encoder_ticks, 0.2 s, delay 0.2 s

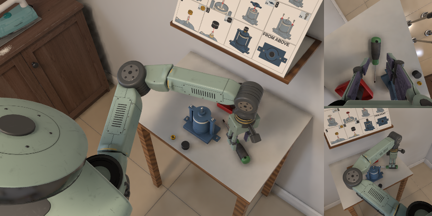R joints -35 102 82 107 76 95 44, 666 -160 85, 0 1 -100, -88 47 0, 45. Torso joints 597. Base. Camera 140 -396 1064, 38 45 -81, 66 -74 -10
1649,3210,2977,3271,2913,3125,2549,45,597,0,0,2048

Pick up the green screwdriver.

1675,3199,2995,3269,2933,3110,2562,45,597,0,0,2048
